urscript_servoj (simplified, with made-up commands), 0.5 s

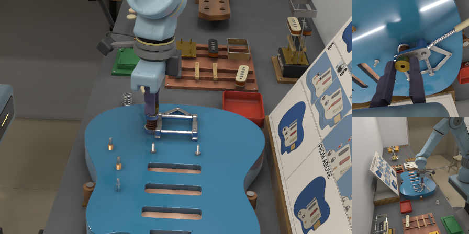R joints -16 27 -17 120 3 41 -11, 485 19 99, -1 0 -100, 17 99 0, 22. Torso joints 525. Base. Camera 525 -871 583, 0 87 -50, 100 2 4
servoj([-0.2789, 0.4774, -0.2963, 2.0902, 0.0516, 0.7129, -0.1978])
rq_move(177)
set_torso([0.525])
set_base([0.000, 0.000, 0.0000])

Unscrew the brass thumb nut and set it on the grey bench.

servoj([-0.0133, 0.4361, 0.0267, 2.1273, -0.1976, 0.6772, -1.1170])
rq_move(207)
